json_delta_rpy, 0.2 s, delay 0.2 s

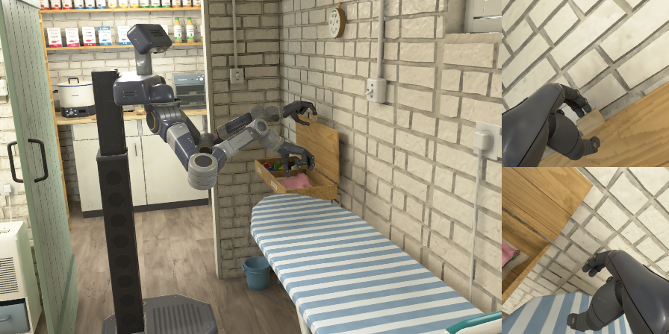R 564 -263 158, 26 1 -96, 96 0 26, 73, tips 15 3 124, 23 91 125, 6 90 126, -9 40 66, -21 39 59. L 742 95 290, 82 0 -57, -57 1 -82, 41, tips 15 -17 124, 24 -73 125, 6 -73 125, -10 -40 66, -21 -39 60. Base. Camera -1 -1913 651, 22 94 -26, 97 -23 -3

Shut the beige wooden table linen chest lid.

{"right": {"grip": 0.75}, "left": {"position": {"x": -9.0, "y": -0.4, "z": -0.1}, "grip": 0.41, "index": {"index_x": 0.7, "index_y": -2.2, "index_z": -0.1}, "middle": {"middle_x": -0.1, "middle_y": -1.8, "middle_z": 0.7}}}
